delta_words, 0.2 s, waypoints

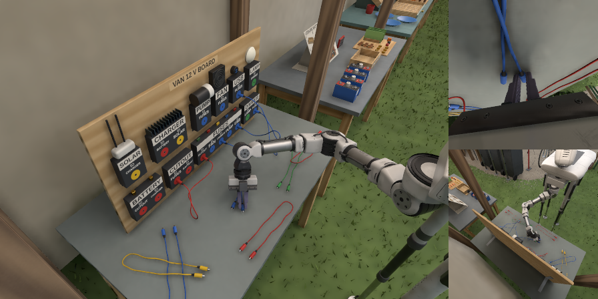R 64 930 663, 1 87 -50, 100 -1 2, 13. Base. Camera 946, -1 68 73, 100 1 0

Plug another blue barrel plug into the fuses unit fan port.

R right 0 tipaway 0 close 12 B500500500
